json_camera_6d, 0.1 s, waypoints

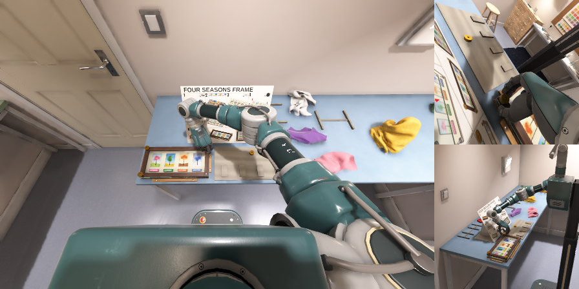R -55 9 747, 0 46 89, 51 76 -40, 29, tips 15 25 124, 24 69 125, 6 69 125, -10 40 66, -21 39 59. Base. Head 0 62. Camera 1496, 0 -47 -88
{"arm": {"position": [-0.055, 0.009, 0.747], "rotation": [0.861, -0.450, 0.237, 0.508, 0.763, -0.399], "gripper": 0.029, "thumb": [0.015, 0.025, 0.124], "index": [0.024, 0.069, 0.125], "middle": [0.006, 0.069, 0.125], "ring": [-0.010, 0.040, 0.066], "little": [-0.021, 0.039, 0.059]}, "base": [0.000, 0.000, 0.000], "head": [0.001, 1.081]}

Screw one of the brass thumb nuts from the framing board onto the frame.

{"arm": {"position": [-0.056, 0.011, 0.748], "rotation": [0.867, -0.441, 0.231, 0.498, 0.770, -0.399], "gripper": 0.027, "thumb": [0.015, 0.027, 0.124], "index": [0.024, 0.067, 0.125], "middle": [0.006, 0.067, 0.125], "ring": [-0.010, 0.040, 0.065], "little": [-0.021, 0.039, 0.059]}, "base": [0.000, 0.000, 0.000], "head": [-0.006, 1.079]}
